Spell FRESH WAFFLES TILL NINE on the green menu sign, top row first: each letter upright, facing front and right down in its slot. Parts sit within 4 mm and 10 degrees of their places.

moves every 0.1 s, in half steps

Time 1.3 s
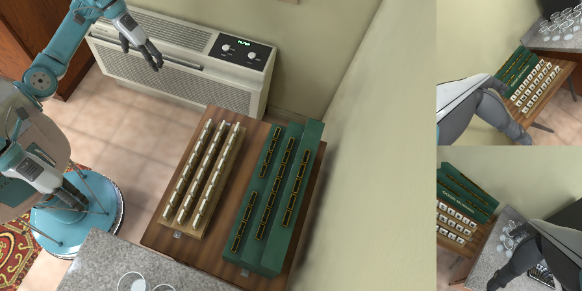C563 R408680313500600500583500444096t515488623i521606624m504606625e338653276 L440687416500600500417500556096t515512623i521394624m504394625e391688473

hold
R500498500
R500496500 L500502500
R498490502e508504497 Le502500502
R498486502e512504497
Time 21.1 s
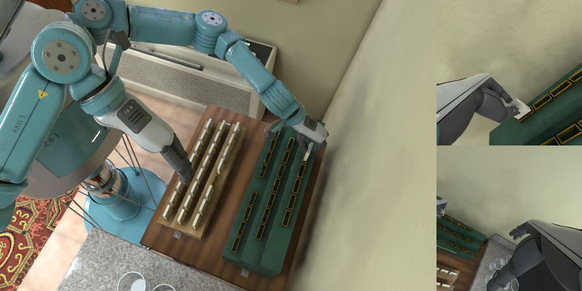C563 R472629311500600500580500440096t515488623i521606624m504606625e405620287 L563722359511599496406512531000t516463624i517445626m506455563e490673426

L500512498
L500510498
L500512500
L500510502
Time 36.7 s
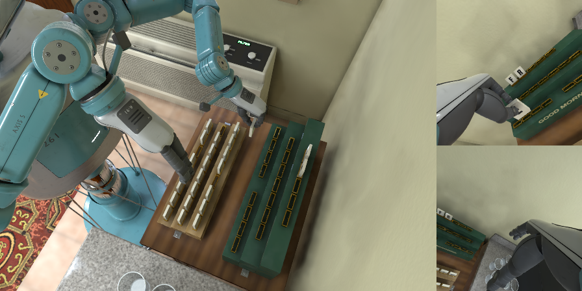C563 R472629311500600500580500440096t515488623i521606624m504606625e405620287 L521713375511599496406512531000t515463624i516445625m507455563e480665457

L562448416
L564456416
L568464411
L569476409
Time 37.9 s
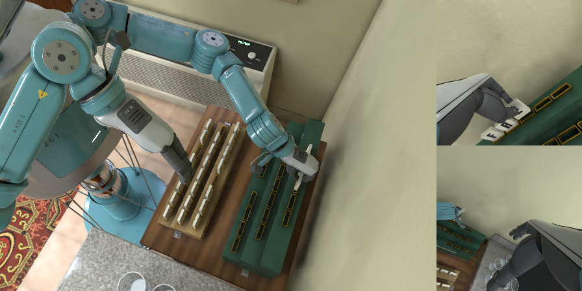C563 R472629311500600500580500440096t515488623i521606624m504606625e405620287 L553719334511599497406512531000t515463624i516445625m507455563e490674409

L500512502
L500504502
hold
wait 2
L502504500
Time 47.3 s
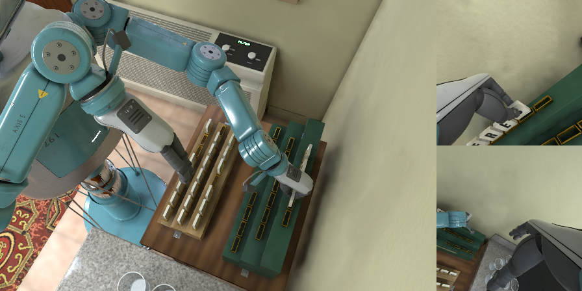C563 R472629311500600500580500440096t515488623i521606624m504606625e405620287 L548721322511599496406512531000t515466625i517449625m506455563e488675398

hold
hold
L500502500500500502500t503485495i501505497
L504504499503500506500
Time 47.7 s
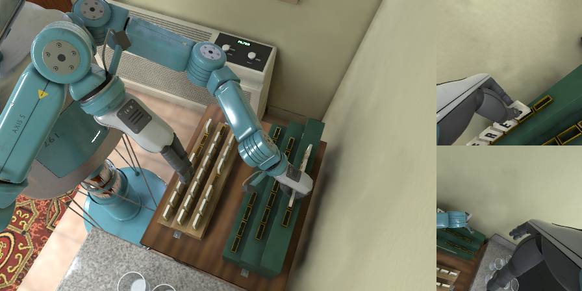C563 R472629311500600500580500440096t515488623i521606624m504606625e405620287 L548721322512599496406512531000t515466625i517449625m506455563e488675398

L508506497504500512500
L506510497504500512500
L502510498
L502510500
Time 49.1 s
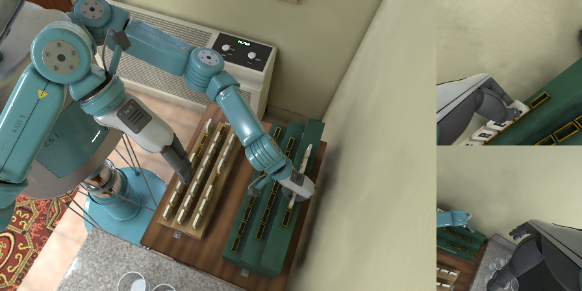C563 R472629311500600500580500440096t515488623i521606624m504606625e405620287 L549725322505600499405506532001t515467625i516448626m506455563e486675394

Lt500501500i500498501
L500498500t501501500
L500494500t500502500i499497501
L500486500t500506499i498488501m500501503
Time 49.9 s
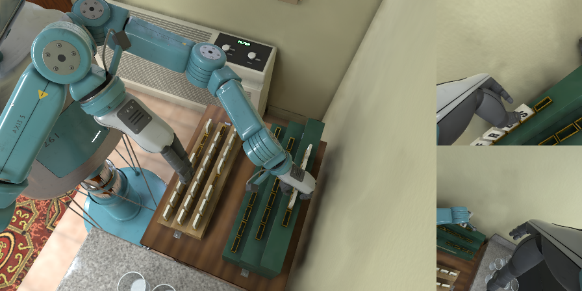C563 R472629311500600500580500440096t515488623i521606624m504606625e405620287 L546716322506600498405506531013t515473624i515433627m506457570e488673396

L423466499i500503499m500501503
L401490500500500498500t500498500i500502499m500499503e505510536
L391512500
L389530500
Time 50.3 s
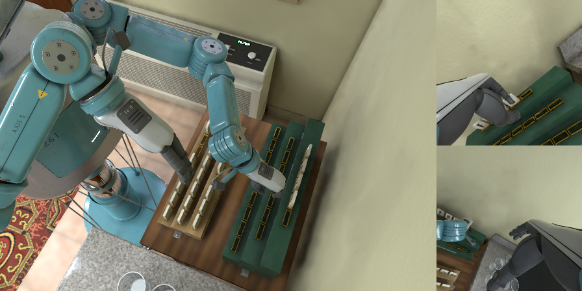C563 R472629311500600500580500440096t515488623i521606624m504606625e405620287 L526715322508600498405508532009t516470624i515436625m507457573e489675403

L391540500500498500500
L393548500
L394552497500500500500
L396556497e482538490
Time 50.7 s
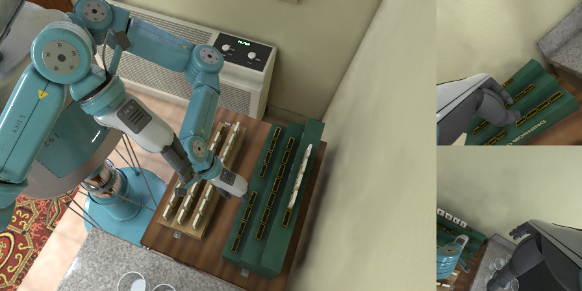C563 R472629311500600500580500440096t515488623i521606624m504606625e405620287 L504725322509600497405509531009t516470624i515436625m507457574e486683404

L399558499500500498500e480538487
L403562500e473542484
L405566500e467546483
L407570500500500498500e465548481
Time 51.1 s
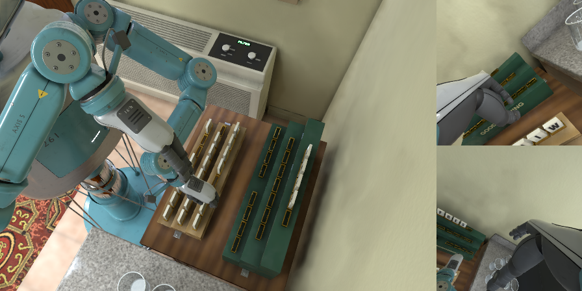C563 R472629311500600500580500440096t515488623i521606624m504606625e405620287 L484738322510599497405511531009t516470624i515436625m507457574e480692401

L411576499e461550480
L419582500e457550482
L429584500500500500500e455546484
L445584500e460540490
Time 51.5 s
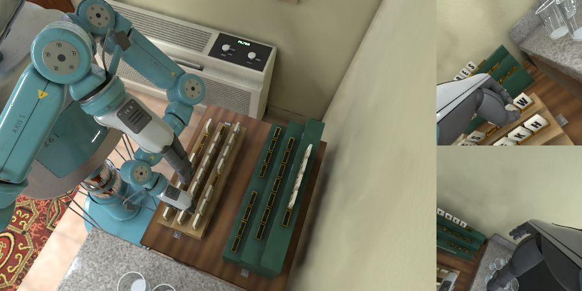C563 R472629311500600500580500440096t515488623i521606624m504606625e405620287 L467755321511599497406512531009t516470624i515436625m507457574e472702397

L464578499e467532493
L482566501
L494550501
L500528500
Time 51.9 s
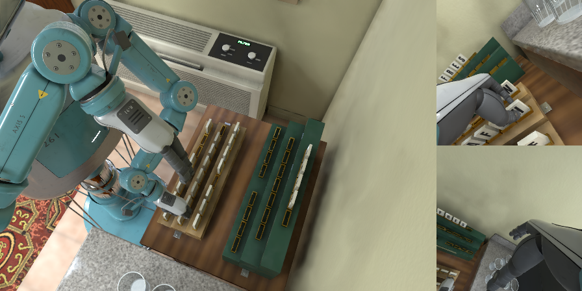C563 R472629311500600500580500440096t515488623i521606624m504606625e405620287 L464768322511599497406512531009t516470624i515436625m507457574e466708396

hold
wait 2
Lt499496500i500505500
hold
Lt500495500i501505500
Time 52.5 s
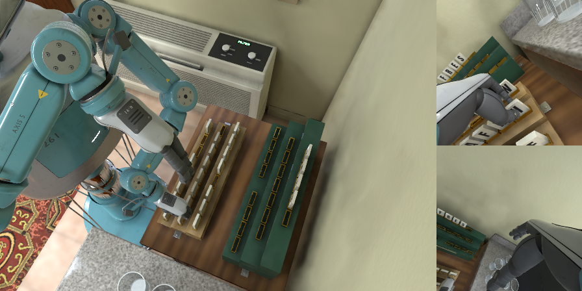C563 R472629311500600500580500440096t515488623i521606624m504606625e405620287 L464768321511599496406512531005t515468624i515439626m507457574e465708396

Lt500495500i501505500
Lt500495500i500505500
Lt500495500i500505500
Lt500498499i500503499
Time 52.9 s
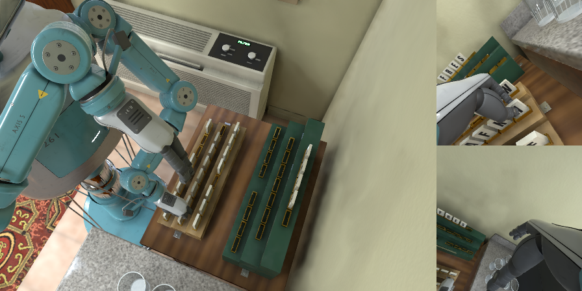C563 R472629311500600500580500440096t515488623i521606624m504606625e405620287 L464768321511599496406512531000t515464625i516443626m507457574e466708396

Lt501495498i501506498m500500499
Lt501491496i502510496m500500497
Lt501489496i502510496
L498492500i502510496m500500497
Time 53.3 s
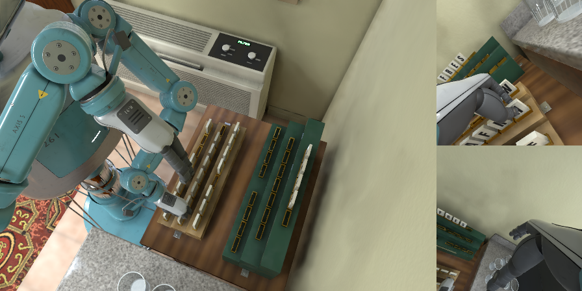C563 R472629311500600500580500440096t515488623i521606624m504606625e405620287 L464768321511599497406512531000t515463624i516445625m507457571e466708396

L500476500t501489497m500500497
L504452499m500500497
L510432499m500500497e524476498
L521414495e532466497
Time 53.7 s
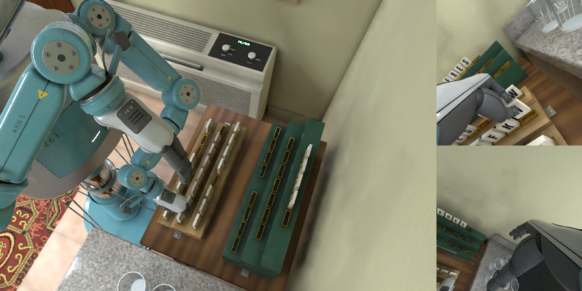C563 R472629311500600500580500440096t515488623i521606624m504606625e405620287 L464761322511599496406512531000t515463624i517445625m507457568e468705396

L538406494m500500497e538460498
L555408492e541456502
L569414490m500500497e539452504
L579422488500500498500e535452507
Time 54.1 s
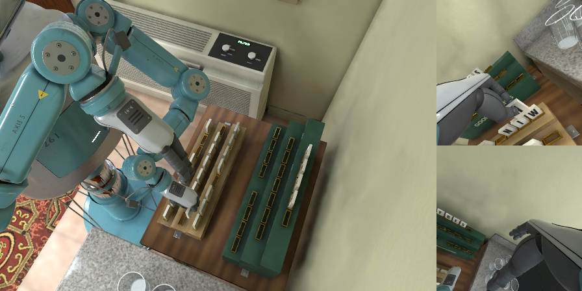C563 R472629311500600500580500440096t515488623i521606624m504606625e405620287 L475740320511599496406512531000t515463624i517445625m507456565e476696397

L587432487e534454509
L595442486m500499499e529456508
L601448485e527458508
L603456485e523460505
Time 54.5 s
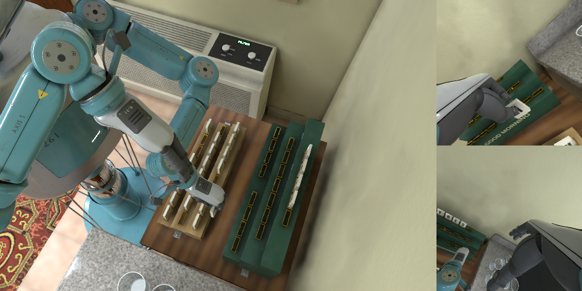C563 R472629311500600500580500440096t515488623i521606624m504606625e405620287 L495727317512599496406512531000t515463624i517445625m507456563e483687398

L605462487
L607466484
L609472484
L609480484
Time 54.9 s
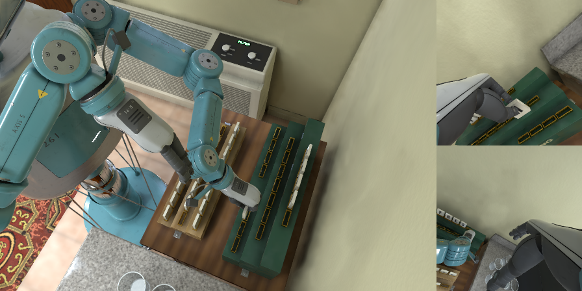C563 R472629311500600500580500440096t515488623i521606624m504606625e405620287 L517720314511599497406512531000t515463624i517445625m507455563e486680397

L609486484
L601494487
L583500488
L559508491
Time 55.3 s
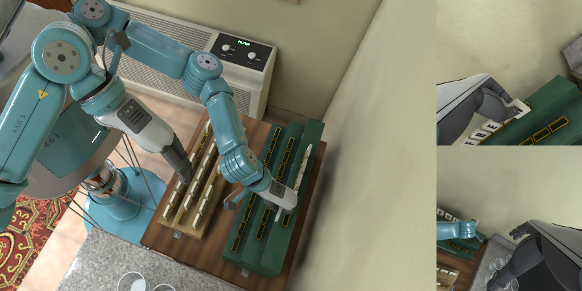C563 R472629311500600500580500440096t515488623i521606624m504606625e405620287 L536718311511599497406512531000t515463624i517445625m507455563e485675390

L534516495
L516516498
hold
hold
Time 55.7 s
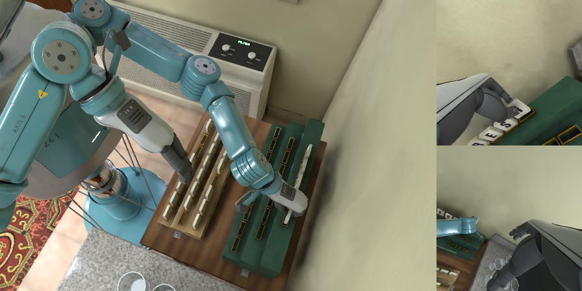C563 R472629311500600500580500440096t515488623i521606624m504606625e405620287 L543721310512599496406512531000t515463624i517445625m507455563e484675387

hold
hold
hold
L500504500500500502500
L502508498503500504500
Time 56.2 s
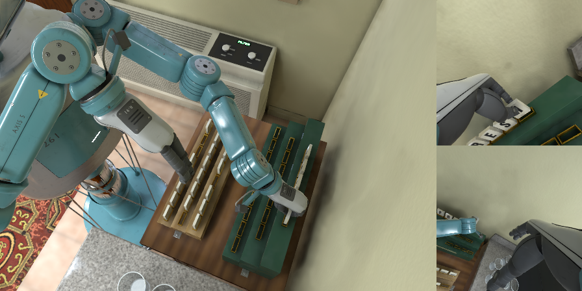C563 R472629311500600500580500440096t515488623i521606624m504606625e405620287 L543721310511599496406512531000t515463624i517445625m507455563e484675387

L502512498
L500510498e499496496
L500512502
L500510502
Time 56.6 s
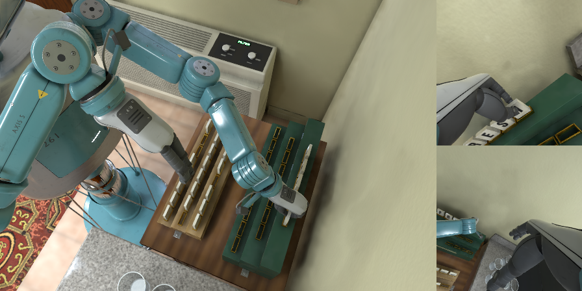C563 R472629311500600500580500440096t515488623i521606624m504606625e405620287 L543724310510599497406511531000t515463624i517445625m507455563e484675386

L500514500
L500512500
L500506500
hold
